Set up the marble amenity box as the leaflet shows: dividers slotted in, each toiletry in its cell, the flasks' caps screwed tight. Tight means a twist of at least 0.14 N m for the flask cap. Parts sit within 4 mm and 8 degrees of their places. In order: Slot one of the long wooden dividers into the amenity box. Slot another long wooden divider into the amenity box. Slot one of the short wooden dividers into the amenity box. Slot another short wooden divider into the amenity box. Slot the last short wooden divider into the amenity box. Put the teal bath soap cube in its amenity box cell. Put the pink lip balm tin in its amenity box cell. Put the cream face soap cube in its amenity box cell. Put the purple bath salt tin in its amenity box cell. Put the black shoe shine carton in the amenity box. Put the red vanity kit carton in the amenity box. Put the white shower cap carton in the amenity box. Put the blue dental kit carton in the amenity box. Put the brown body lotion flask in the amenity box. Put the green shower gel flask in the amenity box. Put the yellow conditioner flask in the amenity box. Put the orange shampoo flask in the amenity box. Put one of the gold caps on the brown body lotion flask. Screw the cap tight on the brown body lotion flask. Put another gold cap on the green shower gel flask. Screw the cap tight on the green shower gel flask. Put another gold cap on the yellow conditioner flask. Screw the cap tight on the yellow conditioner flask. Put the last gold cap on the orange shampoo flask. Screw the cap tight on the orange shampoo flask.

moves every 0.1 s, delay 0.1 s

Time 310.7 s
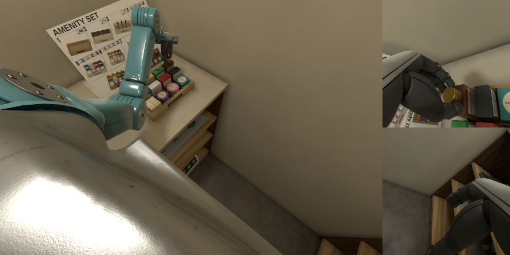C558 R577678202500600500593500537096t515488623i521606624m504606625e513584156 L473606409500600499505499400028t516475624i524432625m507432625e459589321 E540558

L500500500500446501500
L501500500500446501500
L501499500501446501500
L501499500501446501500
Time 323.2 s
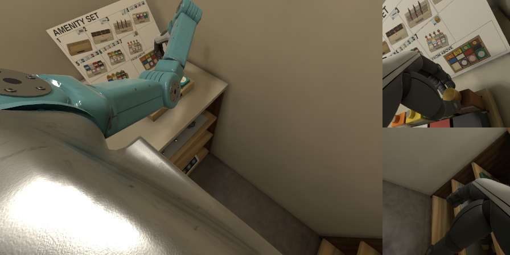C558 R577679202500600500593500537096t515488623i521606624m504606625e513584156 L474606409500600500585500448018t516469624i524436625m506436625e476580326 E540558

L499500500500552500500t501476491i498512496m500513495e466526484
L498500500499551500500
L499500500499551500500
L499500500500552499500
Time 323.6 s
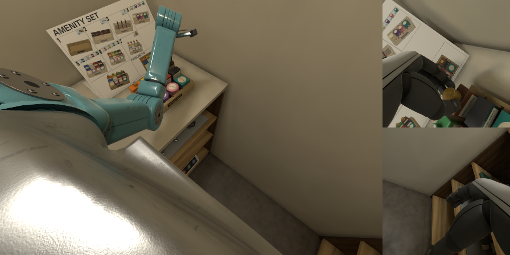C558 R577679202500600500593500537096t515488623i521606624m504606625e513584156 L474607408499600500528500404017t516469624i523437625m506437625e462589321 E540558

L499500500500552499500
L499500501499551499500
L499500501499551499500
L499500501499551499500
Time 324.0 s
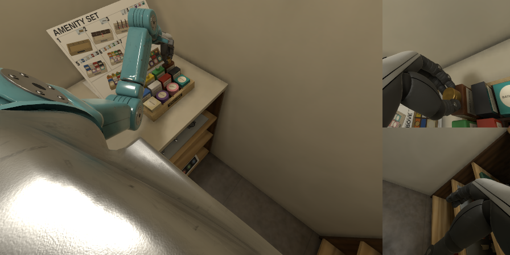C558 R577679202500600500593500537096t515488623i521606624m504606625e513584156 L474607408499600500455500410017t516469624i523437625m506437625e448586324 E540558

L499500501499552499500
L499500501499551499500
L499499501499545499500
L499500501499540500500
